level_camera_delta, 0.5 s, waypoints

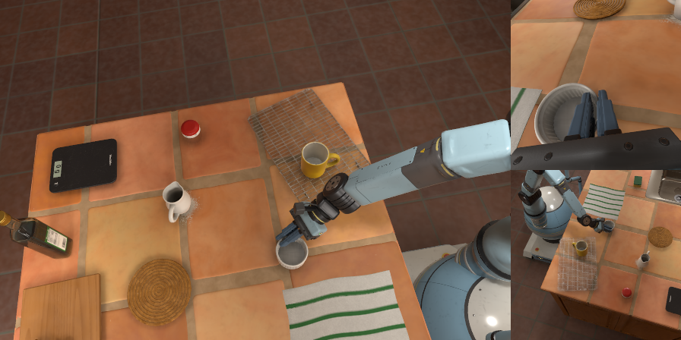R 15 1044 296, -71 60 -36, -46 0 89, 11. Camera 1090, -5 89 44, 100 6 0

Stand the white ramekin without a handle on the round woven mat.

R413456479499501500490
